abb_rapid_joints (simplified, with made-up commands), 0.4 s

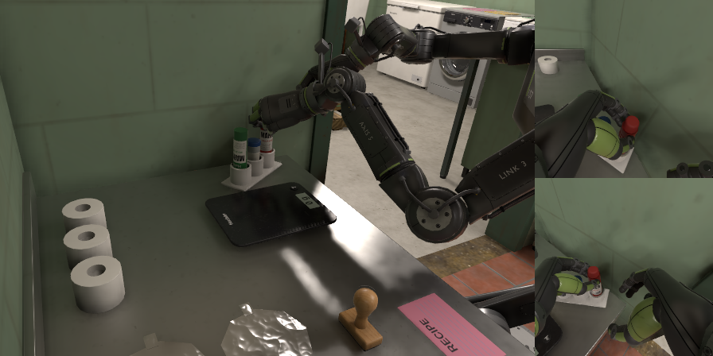R joints 78 25 -74 105 -137 86 -70, 547 -5 149, 16 45 -88, 90 -42 -5, 55, tips 16 12 124, 24 82 125, 6 81 125, -10 40 66, -21 39 59. L joints 42 13 -31 97 12 -72 85, 633 57 123, 40 -63 -67, -84 -54 1, 21, tips 15 -30 124, 24 -67 125, 7 -65 125, -11 -43 56, -22 -42 51. Torso joints 312. Camera 365 937 457, 25 -85 -47, -95 -31 5
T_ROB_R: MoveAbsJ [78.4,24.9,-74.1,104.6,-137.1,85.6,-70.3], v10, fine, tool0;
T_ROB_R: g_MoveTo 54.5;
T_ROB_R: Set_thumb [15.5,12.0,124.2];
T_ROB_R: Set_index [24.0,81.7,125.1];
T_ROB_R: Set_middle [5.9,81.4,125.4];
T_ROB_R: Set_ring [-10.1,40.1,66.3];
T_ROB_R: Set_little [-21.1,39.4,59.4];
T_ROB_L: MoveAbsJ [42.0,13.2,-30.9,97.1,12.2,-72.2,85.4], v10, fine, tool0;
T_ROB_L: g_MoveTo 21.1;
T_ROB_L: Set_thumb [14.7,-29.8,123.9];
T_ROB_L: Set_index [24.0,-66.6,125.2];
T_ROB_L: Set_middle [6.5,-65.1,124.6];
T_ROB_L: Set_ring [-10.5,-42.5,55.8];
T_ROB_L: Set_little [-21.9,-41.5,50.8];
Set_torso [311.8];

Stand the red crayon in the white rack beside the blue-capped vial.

T_ROB_R: g_MoveTo 54.8;
T_ROB_R: Set_thumb [15.6,12.1,124.3];
T_ROB_R: Set_index [24.0,81.9,125.1];
T_ROB_R: Set_ring [-10.1,40.1,66.2];
T_ROB_R: Set_little [-20.7,39.4,59.6];
T_ROB_L: MoveAbsJ [40.8,13.3,-31.0,96.6,11.6,-70.7,85.4], v30, fine, tool0;
T_ROB_L: g_MoveTo 5.9;
T_ROB_L: Set_thumb [17.7,-49.8,117.7];
T_ROB_L: Set_index [22.1,-54.0,121.4];
T_ROB_L: Set_middle [6.0,-56.7,121.4];
T_ROB_L: Set_ring [-10.7,-42.8,55.4];
T_ROB_L: Set_little [-21.4,-41.4,50.9];
